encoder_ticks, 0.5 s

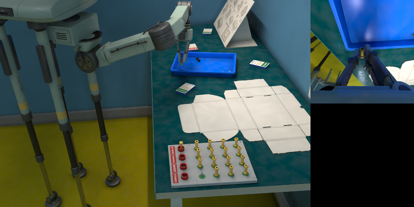R joints -1 109 -88 99 -70 105 4, 537 337 89, 3 -27 -96, 99 12 -1, 13. Torso joints 535. Base. Camera 1121 -1182 839, -38 76 -53, 91 41 -7
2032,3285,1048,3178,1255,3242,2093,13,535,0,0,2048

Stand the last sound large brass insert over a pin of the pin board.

2330,3256,1190,3203,1287,3194,2001,9,535,0,0,2048
